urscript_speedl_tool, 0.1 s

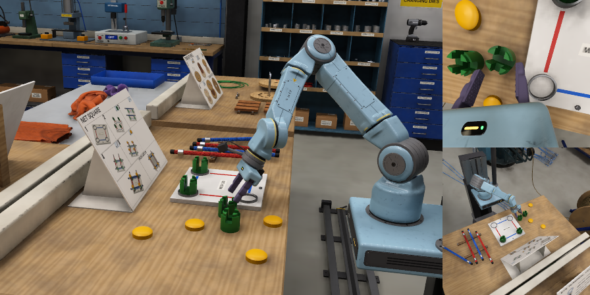R 53 549 1300, -53 84 -10, -19 0 98, 59. Camera 616, 1 31 95, 100 -4 0

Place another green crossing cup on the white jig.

speedl(in_tool([-0.016, -0.009, 0.144, 0.00, 0.00, 0.00]), a=5)
rq_move(46)
